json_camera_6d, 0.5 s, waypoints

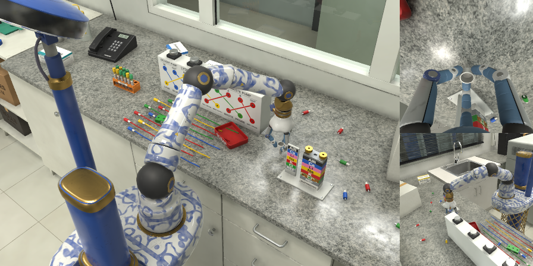R 308 45 1642, 6 77 64, 97 12 -23, 21, tips 0 -16 146, 16 10 145, -18 11 146. Base. Camera 2036, -5 -77 -64
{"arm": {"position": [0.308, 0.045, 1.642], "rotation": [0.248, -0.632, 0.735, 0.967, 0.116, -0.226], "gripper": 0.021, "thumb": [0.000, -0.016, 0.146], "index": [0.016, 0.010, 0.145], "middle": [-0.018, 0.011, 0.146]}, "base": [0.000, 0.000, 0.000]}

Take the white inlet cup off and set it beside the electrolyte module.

{"arm": {"position": [0.308, 0.045, 1.643], "rotation": [0.248, -0.631, 0.735, 0.967, 0.117, -0.226], "gripper": 0.027, "thumb": [0.000, -0.020, 0.146], "index": [0.018, 0.011, 0.146], "middle": [-0.020, 0.012, 0.147]}, "base": [0.000, 0.000, 0.000]}
